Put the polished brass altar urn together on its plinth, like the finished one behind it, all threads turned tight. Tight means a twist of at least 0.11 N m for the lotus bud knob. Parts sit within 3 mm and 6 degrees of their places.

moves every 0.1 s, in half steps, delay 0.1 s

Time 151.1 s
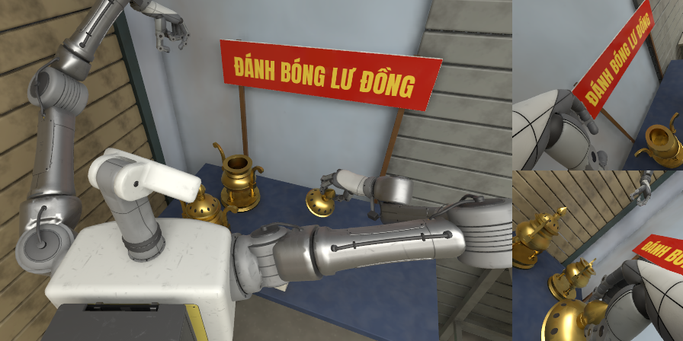C538 R551671446473585545427451548026t515529634i526571636m507571635r489547560e591599339 L431569503500600500420500440015t516472622i518427623m507453580r489457571e371572433

R435466588504510507500t501519495
R435464586501508506500t501519495
R432464585500508504500t501519495
R429466585497510504500t501520494e503522587
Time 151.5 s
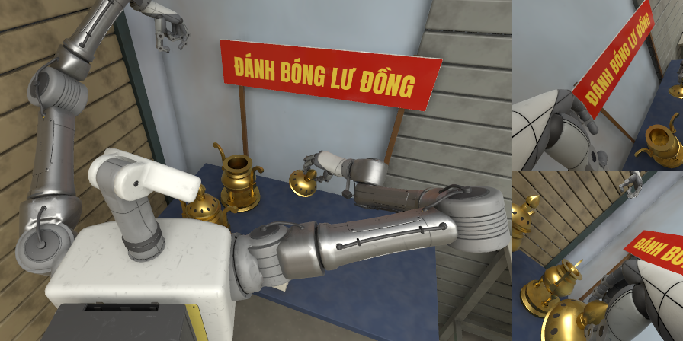C538 R538665465471583547433447552026t515529634i526571636m507571635r489547560e593604354 L431569503500600500420500440015t516472622i518427623m507453580r489457571e371572433

R426466582495510503500t501520494e496518595
R420464580493508499500t501520494
R418466577490508498500t501520494
R415466574487510498500t501520494e476512605
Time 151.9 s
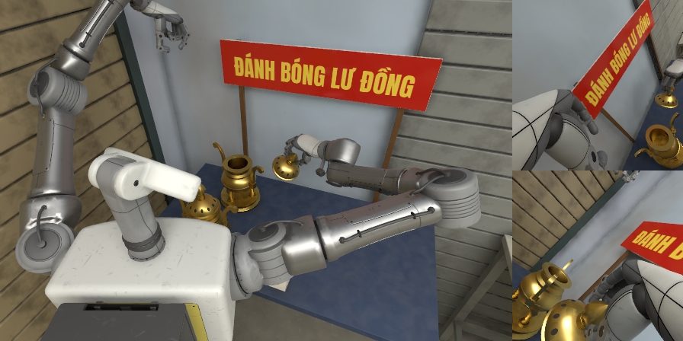C538 R522660483473586544437450559026t515529634i526571636m507571635r489547560e591607374 L431569503500600500420500440015t516472622i518427623m507453580r489457571e371572433

R409466568484510495500t501520495e464504612
R403468560480510492500t501520495e450492616
R396468552477510490500t501520495e437476617
R392472543473510487500t501520494e424466614
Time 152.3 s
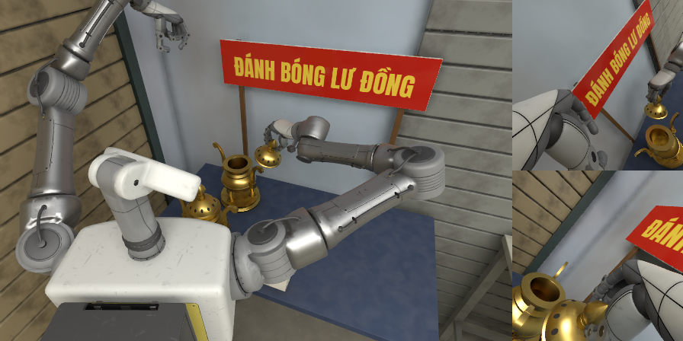C538 R504655497479592532439462570026t515529634i526571636m507571635r489547560e582605396 L431569503500600500420500440015t516472622i518427623m507453580r489457571e371572433

R390474528469510484500t502520494i498487496e415458605
R394480513467510481500t502520494e406454597
R406488502470508482500t502520494e409460581
R423498495474506484500t502520494e419468565
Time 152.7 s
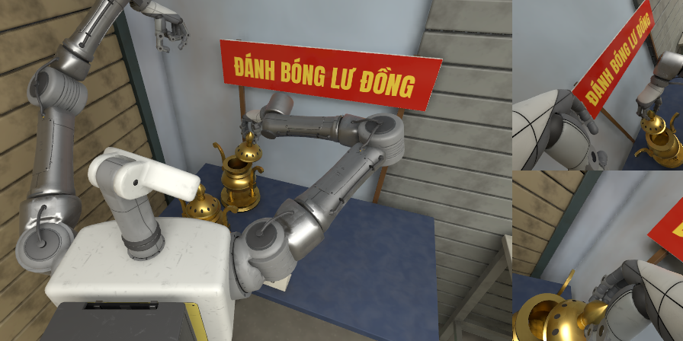C538 R483652501492599511441487580026t515529634i526571636m507571635r489547560e564596416 L431569503500600500420500440015t516472622i518427623m507453580r489457571e371572433

R447512494481504490500t502520494
R472526494t502519494
R491528496t502519494
R500514496500500500500t502519494
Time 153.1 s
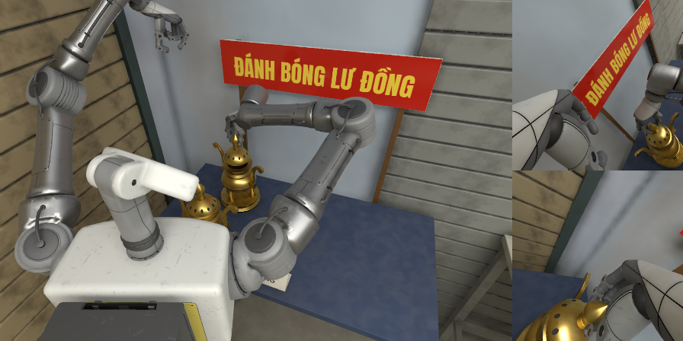C538 R474657500498600499443500582026t515529634i527571636m507571634r489547560e557595422 L431569503500600500420500440015t516472622i518427623m507453580r489457571e371572433

Rt502520494
Rt502519494
Rt502519495
Rt502519495
